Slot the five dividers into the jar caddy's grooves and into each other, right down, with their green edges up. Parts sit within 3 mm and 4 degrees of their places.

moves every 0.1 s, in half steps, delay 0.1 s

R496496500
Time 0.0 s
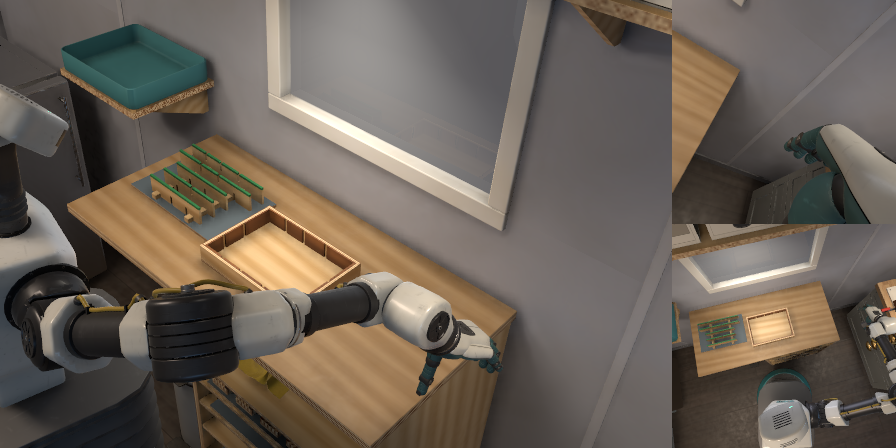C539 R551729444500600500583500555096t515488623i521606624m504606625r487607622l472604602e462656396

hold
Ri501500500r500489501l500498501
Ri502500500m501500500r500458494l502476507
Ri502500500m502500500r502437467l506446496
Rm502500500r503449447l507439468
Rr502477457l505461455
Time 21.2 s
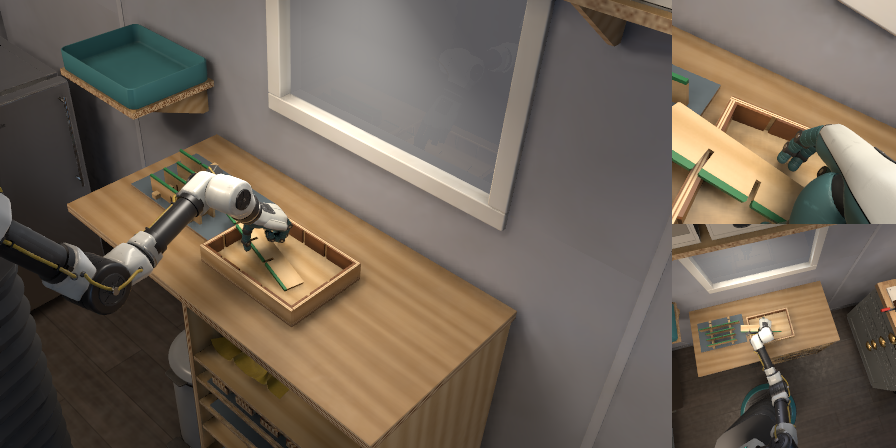C539 R468771574488598512582503557062t515508625i524585625m506585626r490540566l479539559e399731496

hold
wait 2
Rt500505500i500494500m500495500
hold
Ri500495500m500495500
Rt500504500i500495500m500495500
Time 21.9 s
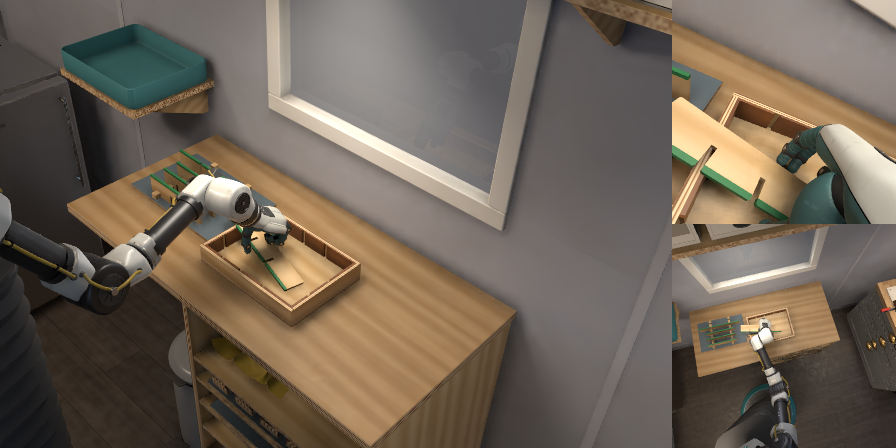C539 R467772574488598512582503557054t515512625i524581625m506582626r490540566l479539559e398731496

Rt500504500i500495500m500495500
Rt500504500i500495500m500495500
Rt500500499i499500500m500499500
Rt500505499i500499500m500498499r500500499l500500499
Rt500508499i500498500m500497499r500500497l501500497
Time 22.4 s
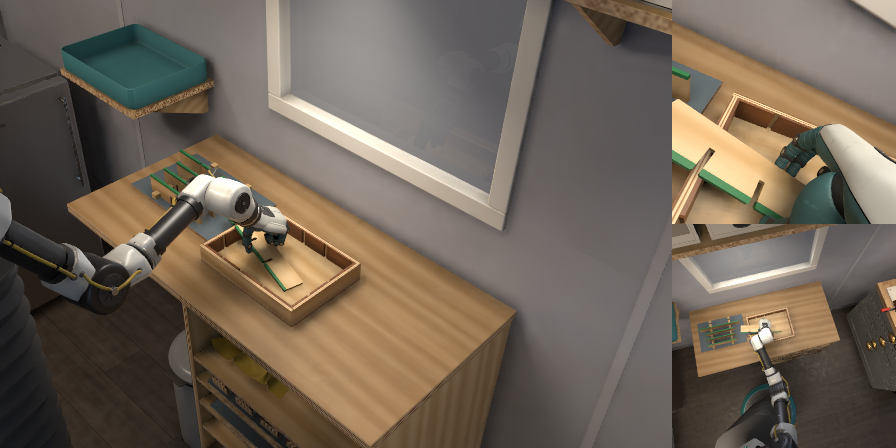C539 R467772574488598512582503557048t515514625i524576625m506577626r490540566l479539559e398731496

hold
Rt501508500i500496500m500496499r500500497
Rr500500497l500500497
hold
Ri499496499r500500497
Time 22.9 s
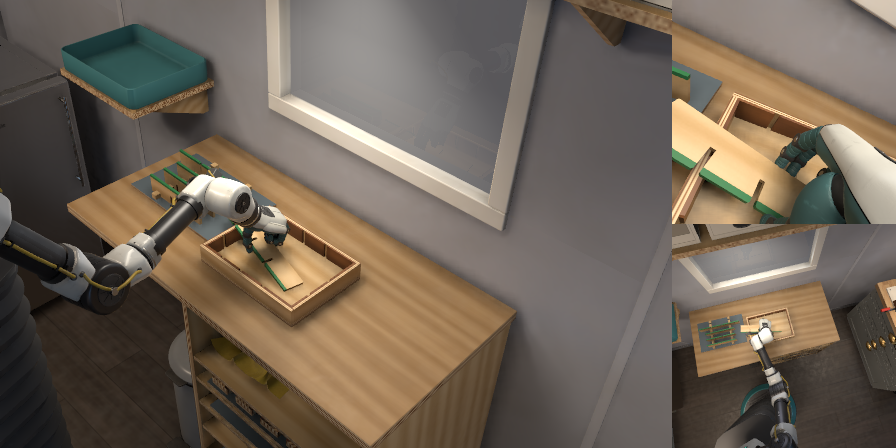C539 R467772574488598512582503557046t515515624i524576626m506577625r490540562l479539556e398731496

Rl500501498
hold
Rt500508499r500501499
hold
R498490499r500501499l500501499
R498480499
R497468501499500497500
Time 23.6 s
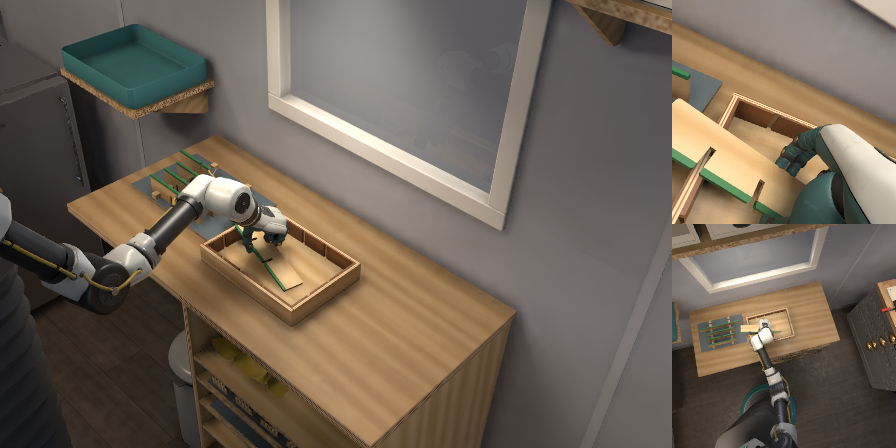C539 R467772574488598512582503557046t515515625i523576625m506577625r490541558l479540553e398731496

R497460501498500496500r499501499
R495462501494500494500
R495464501491500492500
R495470501489500491500
R497470501490500489500
